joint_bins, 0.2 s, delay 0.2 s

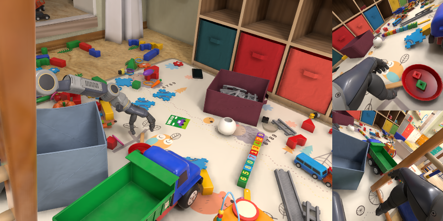R joints -30 6 -2 124 8 -87 0, 356 26 355, 2 15 -99, 79 60 11, 96, tips 15 -12 123, 21 106 124, 4 106 125, -13 107 122, -28 104 102. L joints 59 38 45 31 21 -32 -58, 321 721 87, 21 4 -98, -52 -84 -14, 68, tips 15 -5 124, 21 -88 126, 4 -89 125, -12 -89 122, -27 -90 108. Torso joints 8. Camera 1129 -40 907, -56 63 -54, 72 69 7

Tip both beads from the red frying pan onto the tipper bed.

128 128 128 128 128 128 128 255 128 128 128 128 128 128 128 128 128 128 128 128 128 128 128 136 131 129 110 136 137 112 182 128 128 128 128 128 128 128 128 128 128 128 128 128 128 128 128
